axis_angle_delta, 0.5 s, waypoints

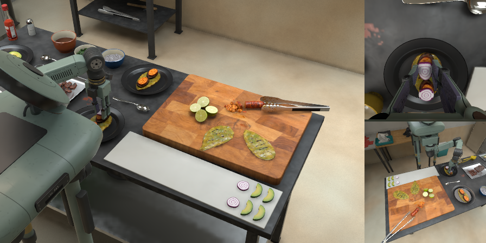R 583 139 48, 0 0 -100, 0 -100 0, 30. Base. Camera -512 -810 1228, 67 36 -66, 48 -88 1

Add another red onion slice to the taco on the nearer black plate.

position: 0.0 0.0 0.0; rotation: 0.47 -0.88 0.03 0.1; gripper: 4.7
